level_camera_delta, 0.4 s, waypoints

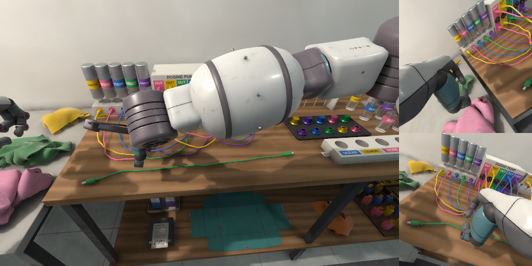R -170 386 380, -27 96 0, -4 -1 100, 5, tips 24 40 133, 26 77 135, 9 54 92. L -499 318 374, 0 100 0, -3 0 -100, 5, tips 24 -40 133, 27 -76 136, 9 -54 93. Base. Head -5 38. Camera 1252, 0 62 79, 100 0 0

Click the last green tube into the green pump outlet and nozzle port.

R657453510501492489501t500500500i500500500m500500500 L548512486500485500499t500500500i500500500m500500500 B500500500 E500500
